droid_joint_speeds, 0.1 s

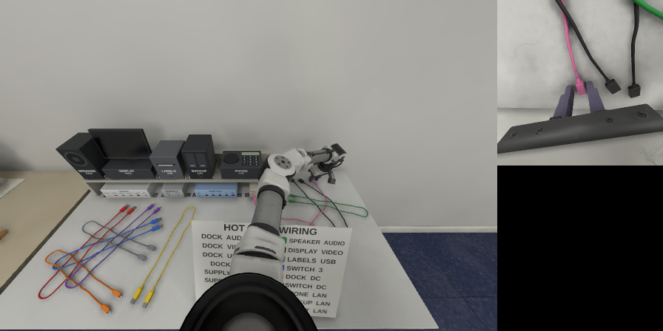R joints 8 87 108 53 -84 -72 -83, 847 -347 19, 23 8 -97, -32 95 0, 25. Torso joints 677. Base. Head 0 43. Camera 253 0 674, 73 0 -68, 0 -100 0

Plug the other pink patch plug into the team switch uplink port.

[0.04, 0.11, 0.24, -0.01, -0.24, 0.12, -0.01, 0.77, -0.002, 0.000, 0.000, 0.00, 0.00, 0.00]
